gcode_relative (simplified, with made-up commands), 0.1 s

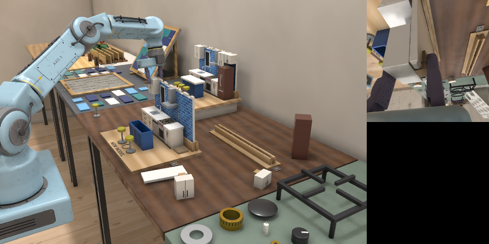R 640 318 203, 0 -25 -97, 100 0 0, 41. Base. Camera 88 -906 568, 44 82 -38, 88 -48 -2

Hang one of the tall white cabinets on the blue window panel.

G91 G1 X1.2 Y0.1 Z-1.1 A0.1 B0.7 C0.0 S33.2
